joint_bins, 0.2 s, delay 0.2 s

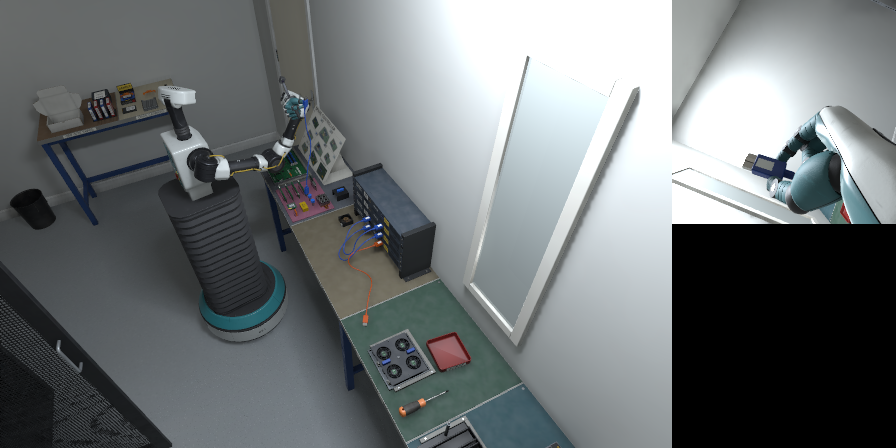R joints 67 -3 79 -114 -88 135, 449 -344 666, 36 -88 31, -92 -38 -2, 8, tips 15 30 124, 15 62 125, 6 45 62, -10 43 56, -22 42 51. Torso joints 403. Base. Camera -230 -1826 1564, 33 63 -70, 85 -52 -6

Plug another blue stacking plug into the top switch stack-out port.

125 128 130 128 128 129 0 128 128 128 128 128 128 128 128 128 128 128 128 128 128 128 128 128 128 128
